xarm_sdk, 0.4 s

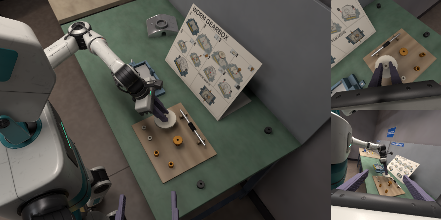R 280 -266 234, 47 87 -12, 88 -45 14, 128. L 485 26 79, 38 -24 -89, -53 -85 0, 23. Base. Camera 250 -445 936, 25 48 -84, 88 -48 -2
right.set_servo_cartesian([279.8, -266.0, 233.8, 130.2, -79.4, 112.0])
right.set_gripper_position(850)
left.set_servo_cartesian([484.6, 26.3, 79.0, -179.9, -26.8, -32.1])
left.set_gripper_position(154)
base.move(0.0, 0.0, 0.0)

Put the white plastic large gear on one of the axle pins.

right.set_servo_cartesian([279.7, -265.8, 233.8, 130.3, -79.3, 111.9])
left.set_servo_cartesian([490.0, 107.7, 112.8, -180.1, -26.9, -21.7])
left.set_gripper_position(3)
